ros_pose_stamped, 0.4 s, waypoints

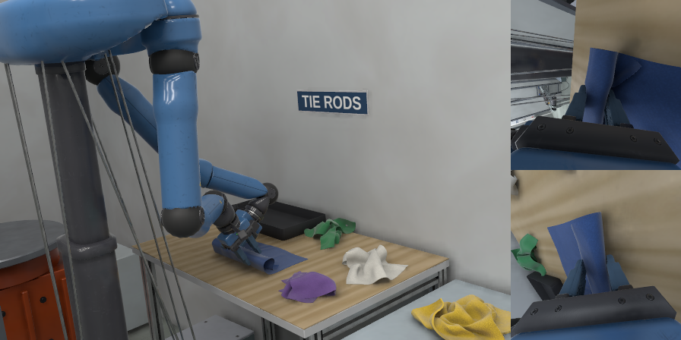R 355 -59 904, 50 -1 -87, -87 3 -50, 40. L 362 66 894, -76 1 -64, 64 -1 -76, 34. Base. Camera -632 -1452 1544, 58 78 -22, 79 -61 -9
right_pose: {position: {x: 0.3554, y: -0.0587, z: 0.9036}, orientation: {x: -0.674, y: 0.692, z: -0.183, w: 0.184}}
right_gripper: {position: 0.0397}
left_pose: {position: {x: 0.3615, y: 0.0658, z: 0.8936}, orientation: {x: -0.645, y: -0.638, z: 0.297, w: 0.299}}
left_gripper: {position: 0.0344}
base: {forward: 0.0000, left: 0.0000, turn_left: 0.000}

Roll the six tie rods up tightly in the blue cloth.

right_pose: {position: {x: 0.3607, y: -0.0590, z: 0.8936}, orientation: {x: -0.674, y: 0.692, z: -0.183, w: 0.184}}
right_gripper: {position: 0.0340}
left_pose: {position: {x: 0.3617, y: 0.0656, z: 0.8944}, orientation: {x: -0.646, y: -0.636, z: 0.300, w: 0.297}}
left_gripper: {position: 0.0247}
base: {forward: 0.0001, left: 0.0001, turn_left: 0.000}
